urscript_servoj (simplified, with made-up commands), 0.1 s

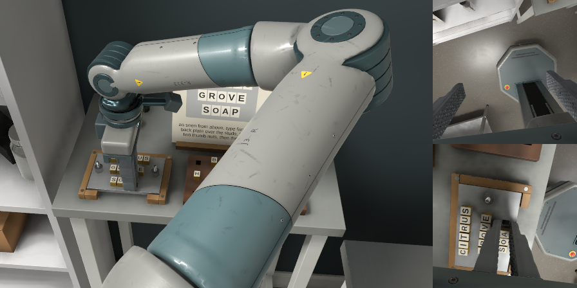R joints 105 28 -115 115 -85 69 -15, 525 -103 932, 0 0 -100, -99 -14 0, 14. L joints -31 140 75 132 139 -82 82, 330 162 1233, 0 0 -100, 0 -100 0, 128. Torso joints 710. Camera 6 -332 1611, 69 9 -72, 19 -98 6
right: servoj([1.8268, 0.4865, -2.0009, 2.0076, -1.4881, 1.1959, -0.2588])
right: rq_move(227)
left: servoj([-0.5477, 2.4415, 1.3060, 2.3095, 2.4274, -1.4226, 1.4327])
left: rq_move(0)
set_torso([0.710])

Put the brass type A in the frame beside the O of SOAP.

right: servoj([1.8290, 0.4855, -2.0026, 2.0115, -1.4959, 1.1968, -0.2518])
right: rq_move(197)
